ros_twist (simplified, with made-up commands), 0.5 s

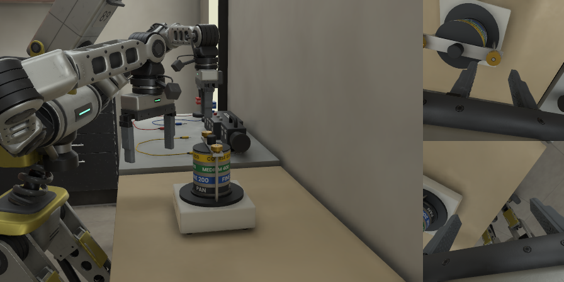R 340 -230 1053, 0 0 -100, -50 -86 0, 110. L 427 104 1071, 1 0 -100, -25 97 -1, 50. Base. Camera 537 -1068 1298, -8 96 -26, 100 8 0

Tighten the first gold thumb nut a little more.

right_twist: {linear: {x: 0.000, y: 0.000, z: 0.000}, angular: {x: 0.00, y: 0.00, z: 0.00}}
right_gripper: {position: 0.110}
left_twist: {linear: {x: 0.001, y: -0.002, z: -0.032}, angular: {x: 0.00, y: 0.00, z: 0.00}}
left_gripper: {position: 0.050}
cmd_vel: {linear: {x: 0.000, y: 0.000}, angular: {z: 0.000}}
